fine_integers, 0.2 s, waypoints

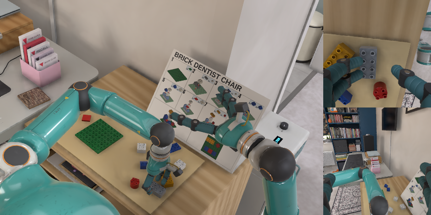R 389 -118 502, 31 95 -7, 95 -31 3, 126, tips 0 -75 146, 12 74 147, -12 74 147. L 426 -7 63, -1 0 -100, -100 4 1, 43, tips 0 31 145, 12 -29 146, -12 -29 146. Base. Camera -302 -397 1140, 65 36 -67, 55 -83 9
38883,-11841,50205,-14913,-11059,-14166,12610,0,-7492,14557,1151,7365,14673,-1151,7365,14673,42633,-703,6333,21717,-22637,-43,4293,0,3056,14517,1152,-2947,14642,-1152,-2947,14643,0,0,0

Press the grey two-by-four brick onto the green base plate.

38890,-11845,50202,-14913,-11059,-14165,12610,0,-7487,14559,1151,7360,14675,-1152,7360,14675,43022,-631,6333,21665,-22596,0,3530,0,2456,14417,1152,-2447,14542,-1151,-2447,14542,-24,2,0
